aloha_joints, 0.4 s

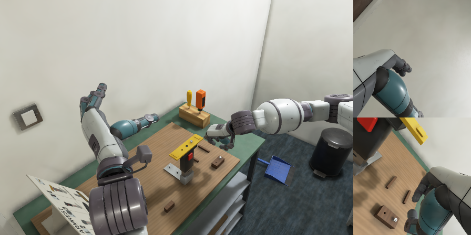R joints 43 66 -36 123 28 -84 52, 604 -412 130, -5 -26 -97, 98 -20 0, 9, tips 24 37 134, 26 79 135, 9 55 93. L joints 63 28 -11 119 64 -51 68, 700 66 636, 14 -98 -11, -93 -9 -35, 119, tips 21 13 152, 30 -130 154, 6 -130 154. Torso joints 508. Camera 367 444 968, 37 -70 -61, -89 -45 -3
[1.104, 0.481, -0.189, 2.072, 1.117, -0.899, 1.180, 1.00, 0.021, 0.013, 0.152, 0.030, -0.130, 0.154, 0.006, -0.130, 0.154, 0.753, 1.151, -0.629, 2.154, 0.490, -1.467, 0.909, 0.08, 0.024, 0.037, 0.134, 0.026, 0.079, 0.135, 0.009, 0.055, 0.093, 0.508]

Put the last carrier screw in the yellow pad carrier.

[1.104, 0.481, -0.189, 2.072, 1.116, -0.899, 1.180, 1.00, 0.021, 0.013, 0.152, 0.030, -0.130, 0.154, 0.006, -0.130, 0.154, 0.675, 1.153, -0.652, 2.119, 0.407, -1.419, 0.987, 0.07, 0.025, 0.038, 0.134, 0.026, 0.079, 0.135, 0.009, 0.055, 0.093, 0.508]
